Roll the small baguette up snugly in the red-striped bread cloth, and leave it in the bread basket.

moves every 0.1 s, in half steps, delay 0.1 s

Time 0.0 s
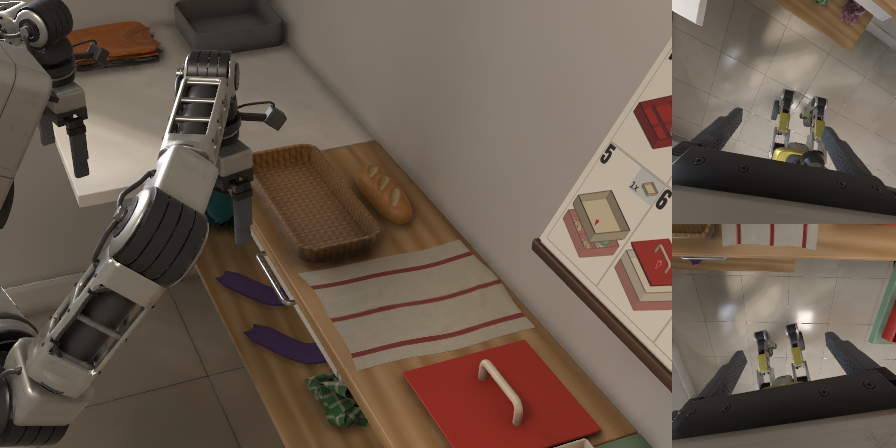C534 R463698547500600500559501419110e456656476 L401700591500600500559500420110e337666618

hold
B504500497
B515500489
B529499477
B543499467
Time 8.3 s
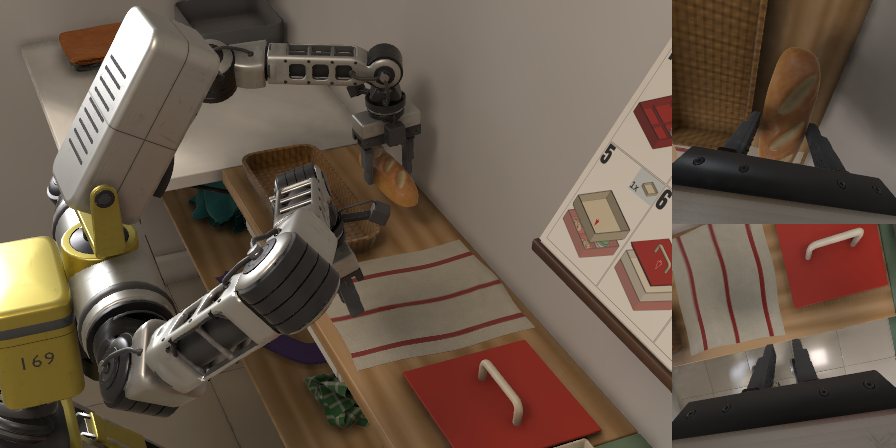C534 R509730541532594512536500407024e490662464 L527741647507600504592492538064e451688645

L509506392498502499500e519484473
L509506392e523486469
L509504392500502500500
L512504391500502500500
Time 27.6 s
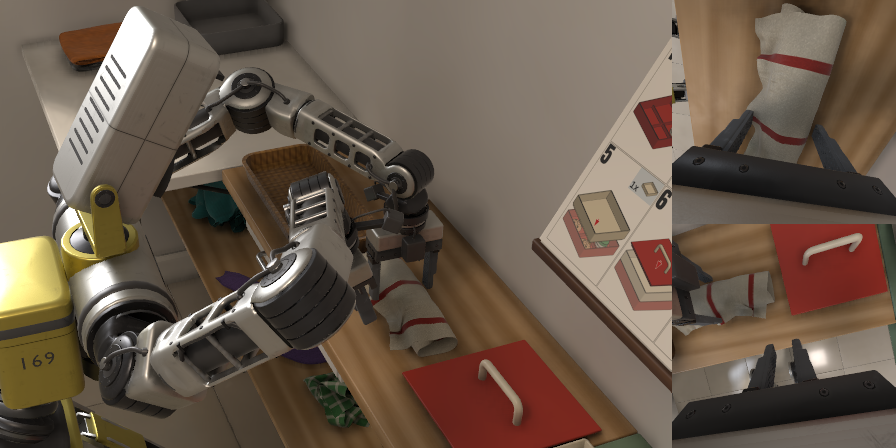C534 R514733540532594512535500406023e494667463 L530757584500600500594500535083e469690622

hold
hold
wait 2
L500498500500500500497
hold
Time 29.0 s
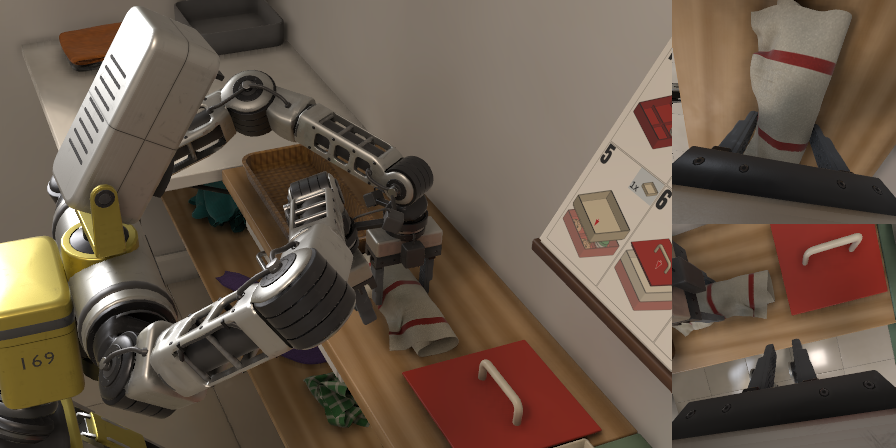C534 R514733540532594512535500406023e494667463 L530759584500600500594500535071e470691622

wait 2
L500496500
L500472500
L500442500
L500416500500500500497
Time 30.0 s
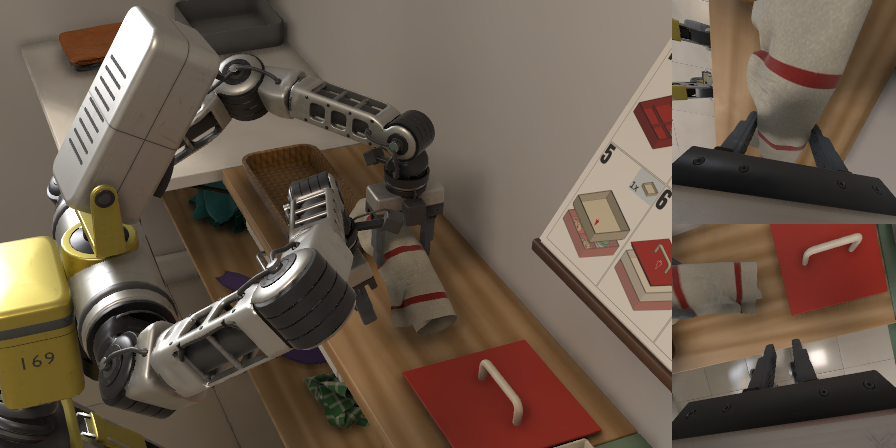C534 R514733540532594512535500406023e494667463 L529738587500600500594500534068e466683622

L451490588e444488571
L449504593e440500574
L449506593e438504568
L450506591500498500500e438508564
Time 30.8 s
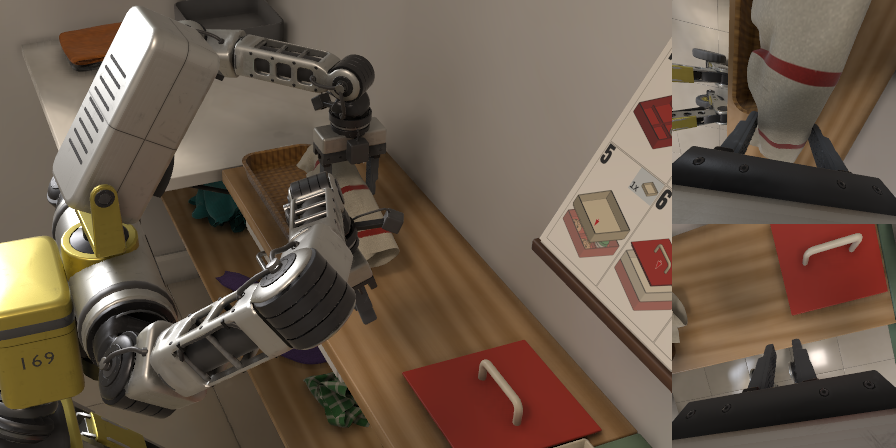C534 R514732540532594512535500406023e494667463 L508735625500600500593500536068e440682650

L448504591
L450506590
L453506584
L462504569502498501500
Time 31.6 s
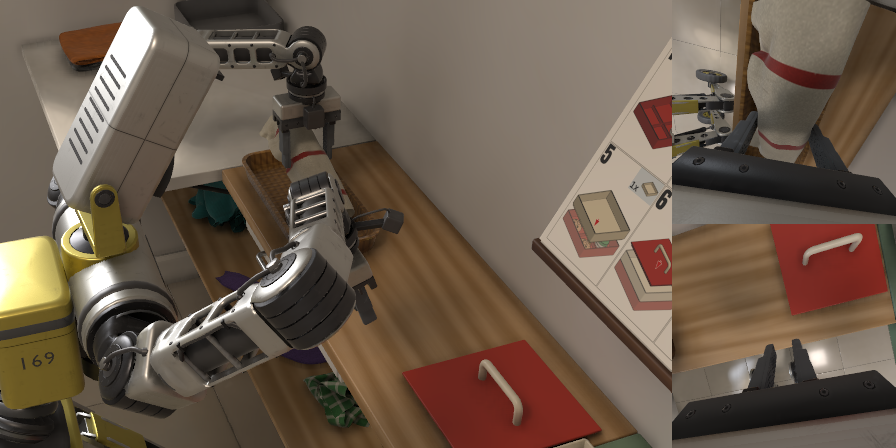C534 R514733540532594512535500406023e494667463 L490737656500600500593500538068e419690661

hold
hold
hold
L500524500
L500552500e500512504
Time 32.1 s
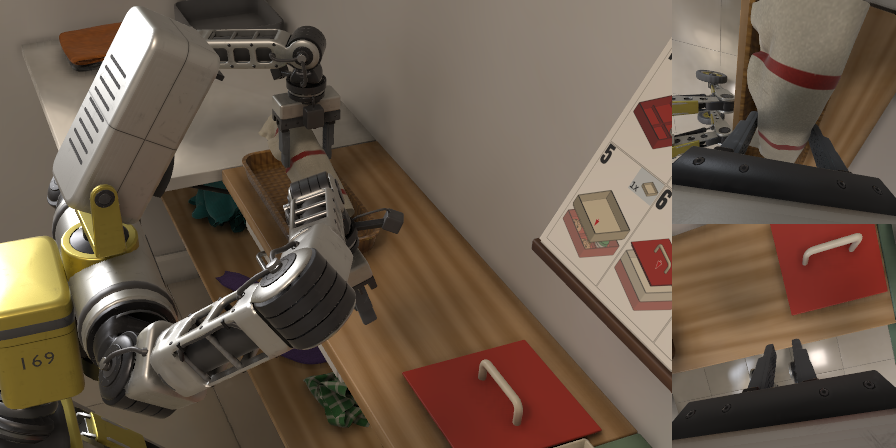C534 R514733540532594512535500406023e494667463 L490738656500600501593500538068e419690661

L500574500e499518506
L500578500e501522507
L500568500
L500546500
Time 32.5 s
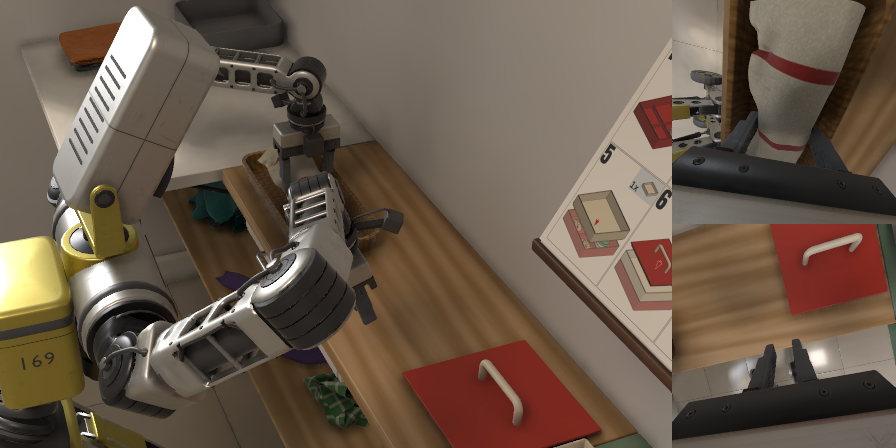C534 R514733540532594512535500406023e494667463 L490753656500600501593500538068e419694663

L500522500
L500506500
hold
L500502500
L500502500500500500516
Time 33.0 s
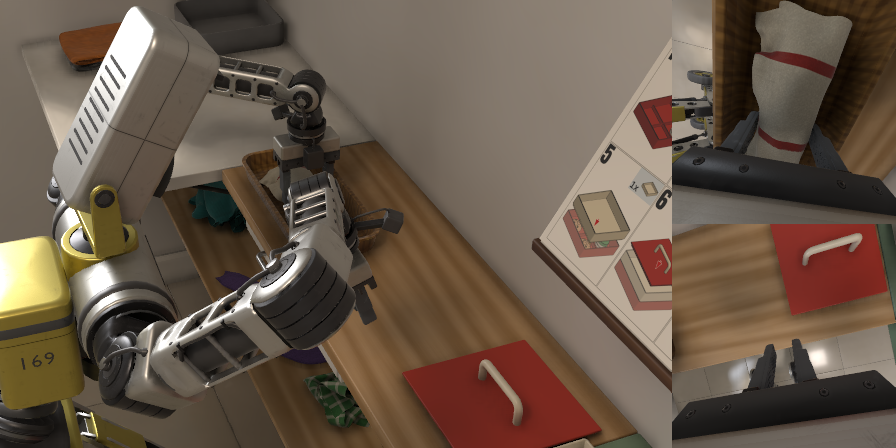C534 R514733540532594512535500406023e494667463 L490757656500600500592500538068e419696663

hold
hold
hold
L500494500
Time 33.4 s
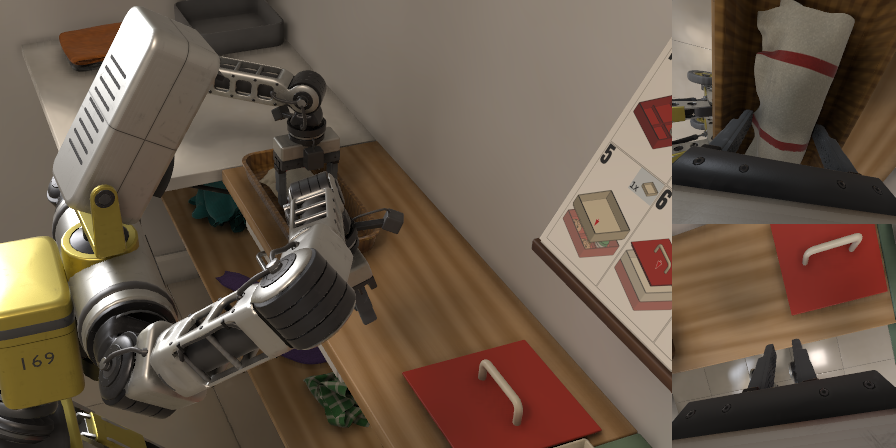C534 R514733540532594512535500406023e494667463 L490758656500600500592500538084e419696663

L500470500
L498440499
L489416495
L476406491
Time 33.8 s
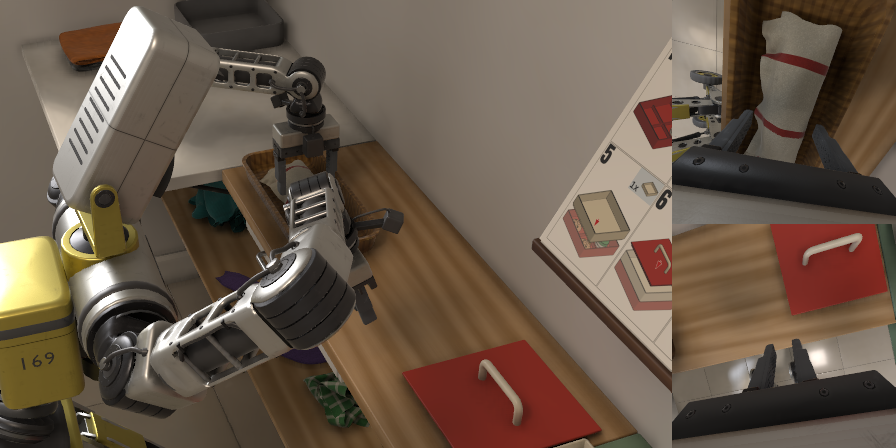C534 R514733540532594512535500406023e494667463 L490749656500600500592500538084e418695663

L456410485e467476496
L444422479e457482498
L447440480
L461458484
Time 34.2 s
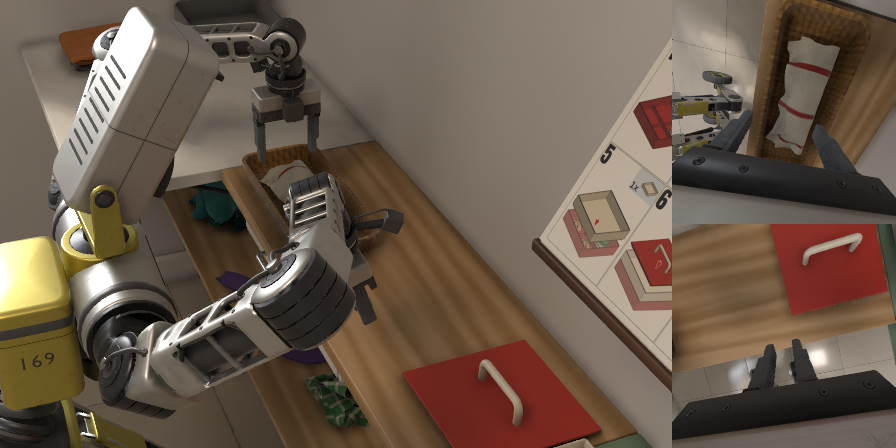C534 R514733540532594512535500406023e494667463 L480731652501600501592499538084e411690662

L477478492
hold
L500500500
hold
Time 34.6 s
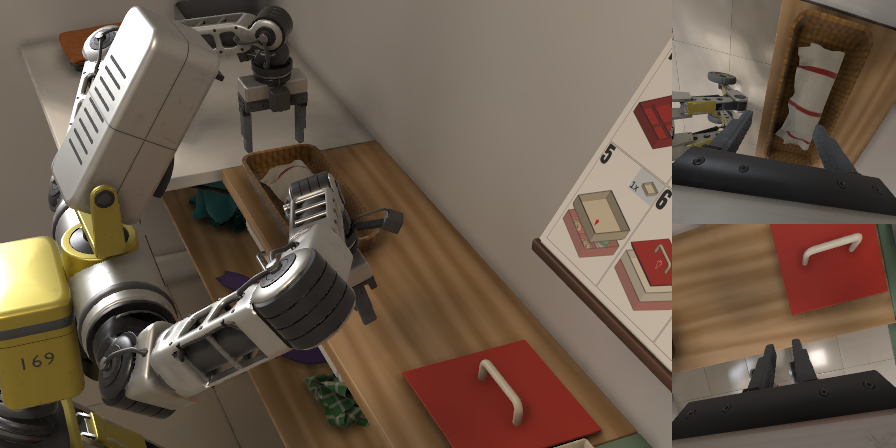C534 R514733540532594512535500406023e494667463 L476726650500600500592500538084e407690662

hold
hold
hold
hold
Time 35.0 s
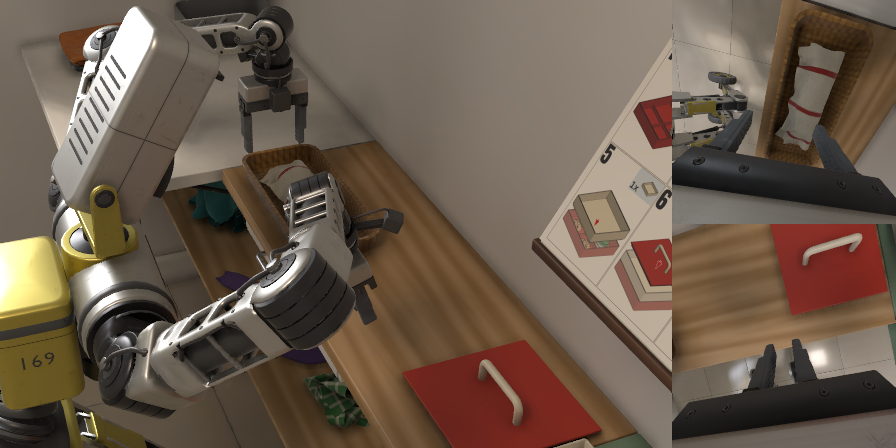C534 R514733540532594512535500406023e494667463 L476726650500600500592500538084e408690662

hold
hold
hold
hold
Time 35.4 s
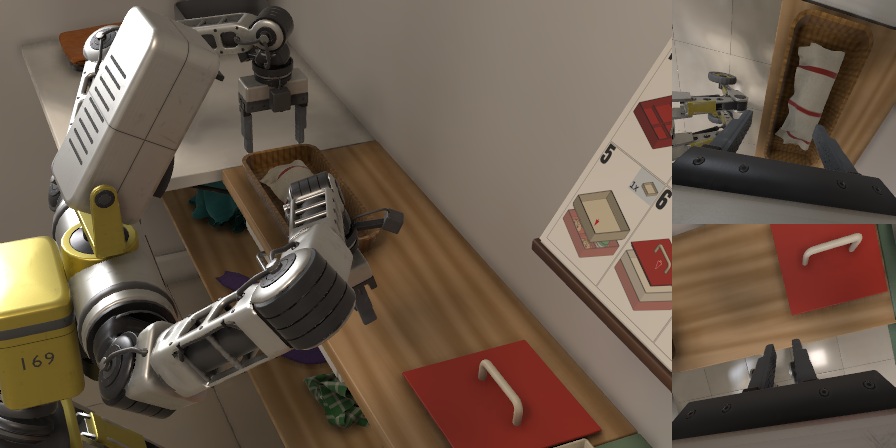C534 R514733540532594512535500406023e494667463 L476726650500600500592500538084e408690662

done
